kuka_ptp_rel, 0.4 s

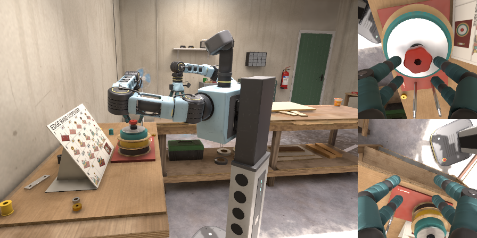R joints 118 36 -94 108 -64 95 94, 401 -94 1071, 0 0 -100, -93 37 0, 50, tips 19 -33 131, 19 33 131, -19 32 131, -19 -33 131. L joints 99 46 -83 100 -82 102 92, 471 187 1018, 0 0 -100, 80 60 0, 48, tips 19 32 131, 19 -32 131, -19 -31 131, -19 32 131. Torso joints 652. Base. Camera -389 917 1322, 59 -77 -26, -79 -61 2

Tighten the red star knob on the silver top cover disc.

R: PTP_REL {A1 -0.16, A2 0.08, A3 -0.12, A4 0.20, A5 -0.19, A6 -0.21, A7 0.05}
R: GRIP(49.7)
L: PTP_REL {A1 1.26, A2 1.05, A3 -2.15, A4 -1.08, A5 0.48, A6 -1.13, A7 33.06}
L: GRIP(47.6)
SET_torso({t1 1.9})
